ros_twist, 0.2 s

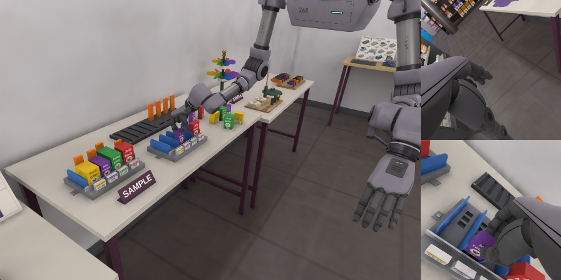R 392 -410 103, -3 0 -100, 21 -98 -1, 18, tips 15 30 125, 22 63 125, 5 63 125, -12 43 56, -28 40 51. L 487 386 220, 0 0 -100, -100 0 0, 96, tips 15 12 123, 26 -105 124, 5 -106 125, -16 -106 122, -40 -102 103. Base. Camera 1129 427 660, -66 -58 -47, -68 74 4

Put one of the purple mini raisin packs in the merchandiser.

right_twist: {linear: {x: -0.004, y: 0.003, z: -0.056}, angular: {x: 0.00, y: 0.00, z: 0.00}}
right_gripper: {position: 0.003}
right_thumb: {thumb_x: 0.000, thumb_y: 0.000, thumb_z: 0.000}
right_index: {index_x: 0.000, index_y: 0.000, index_z: 0.000}
right_middle: {middle_x: 0.000, middle_y: 0.000, middle_z: 0.000}
right_ring: {ring_x: 0.000, ring_y: 0.000, ring_z: 0.000}
right_little: {little_x: 0.000, little_y: 0.000, little_z: 0.000}
left_twist: {linear: {x: 0.000, y: 0.000, z: 0.000}, angular: {x: 0.00, y: 0.00, z: 0.00}}
left_gripper: {position: 0.096}
left_thumb: {thumb_x: 0.000, thumb_y: 0.000, thumb_z: 0.000}
left_index: {index_x: 0.000, index_y: 0.000, index_z: 0.000}
left_middle: {middle_x: 0.000, middle_y: 0.000, middle_z: 0.000}
left_ring: {ring_x: 0.000, ring_y: 0.000, ring_z: 0.000}
left_little: {little_x: 0.000, little_y: 0.000, little_z: 0.000}
cmd_vel: {linear: {x: 0.000, y: 0.000}, angular: {z: 0.00}}
